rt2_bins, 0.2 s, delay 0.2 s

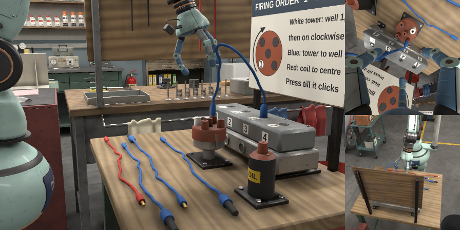R 503 -3 272, 29 -17 -94, 10 98 -14, 96, tips 0 -56 147, 49 28 147, -48 27 146. Base. Camera 102 -856 326, 33 92 -21, 94 -34 -1

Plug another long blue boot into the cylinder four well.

0 135 123 106 122 122 129 134 128 133 128 124 125 128 132 125 128 128 128 128
